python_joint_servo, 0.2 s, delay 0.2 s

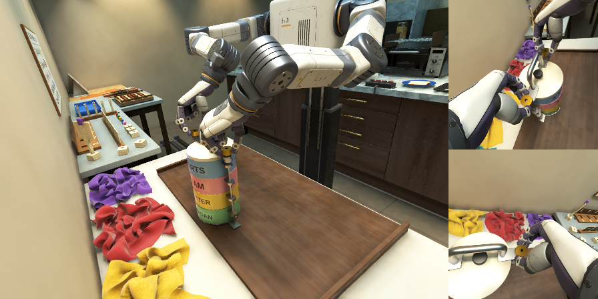R joints 87 8 -96 77 48 -84 120, 666 16 251, 18 21 -96, 75 -66 0, 20, tips 15 29 124, 24 64 125, 7 65 126, -10 43 56, -22 42 51. L joints 69 19 -35 39 78 -86 -45, 697 181 252, -23 -15 -96, -53 85 -1, 19, tips 15 -31 124, 24 -66 125, 6 -63 125, -10 -42 56, -22 -42 51. Torso joints 800. Base. Camera 1019 556 488, -58 -69 -43, -73 68 -10
right.servo_j([1.511, 0.146, -1.683, 1.341, 0.843, -1.470, 2.097])
right.gripper.move(0.020)
right.move_thumb(0.015, 0.029, 0.124)
right.move_index(0.024, 0.064, 0.125)
right.move_middle(0.007, 0.065, 0.126)
right.move_ring(-0.010, 0.043, 0.056)
right.move_little(-0.022, 0.042, 0.051)
left.servo_j([1.202, 0.328, -0.618, 0.673, 1.366, -1.506, -0.786])
left.gripper.move(0.019)
left.move_thumb(0.015, -0.031, 0.124)
left.move_index(0.024, -0.066, 0.125)
left.move_middle(0.006, -0.063, 0.125)
left.move_ring(-0.010, -0.042, 0.056)
left.move_little(-0.022, -0.042, 0.051)
torso.move(0.800)
base.move(0.000, 0.000, 0.000)

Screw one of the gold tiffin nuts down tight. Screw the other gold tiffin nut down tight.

right.servo_j([1.518, 0.246, -1.691, 1.426, 0.847, -1.277, 1.873])
right.gripper.move(0.024)
right.move_thumb(0.015, 0.026, 0.124)
right.move_index(0.024, 0.067, 0.126)
right.move_middle(0.007, 0.068, 0.126)
right.move_ring(-0.011, 0.043, 0.056)
right.move_little(-0.021, 0.042, 0.051)
left.servo_j([1.042, 0.441, -0.604, 1.052, 1.247, -1.351, -0.311])
left.gripper.move(0.022)
left.move_thumb(0.014, -0.028, 0.124)
left.move_index(0.024, -0.069, 0.125)
left.move_middle(0.006, -0.067, 0.125)
left.move_ring(-0.010, -0.041, 0.056)
left.move_little(-0.021, -0.042, 0.051)
torso.move(0.802)
